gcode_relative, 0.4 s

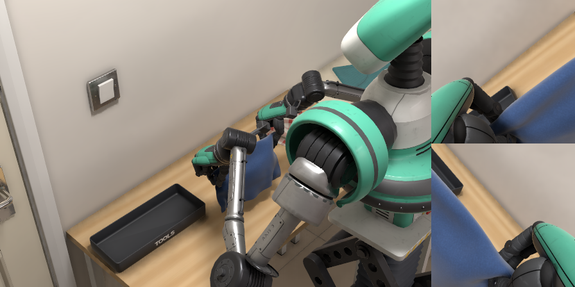R 402 -38 149, -2 6 -100, 94 35 0, 0, tips 18 35 125, 26 53 126, 6 46 125, -11 43 56, -22 42 51. L 394 171 151, 1 -2 -100, -100 2 -1, 0, tips 14 -34 124, 25 -47 124, 7 -46 125, -10 -43 56, -22 -42 51. Base. Camera -501 988 1227, 58 -53 -62, -69 -72 -3

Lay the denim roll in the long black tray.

T2 G91 G1 X0.0 Y0.0 Z0.0 A0.0 B0.0 C0.0 S0.3
M100 (base) 0.0 9.4 0.0
